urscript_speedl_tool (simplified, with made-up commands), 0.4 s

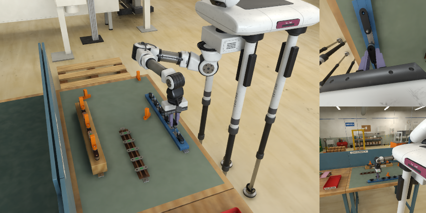R 72 815 1047, 0 100 0, -93 0 -37, 17. Base. Camera 1738, 0 57 82, 100 -1 0

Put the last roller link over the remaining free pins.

speedl(in_tool([0.000, 0.001, 0.026, 0.00, 0.00, 0.00]), a=5)
rq_move(254)
set_base([0.000, 0.000, 0.000])
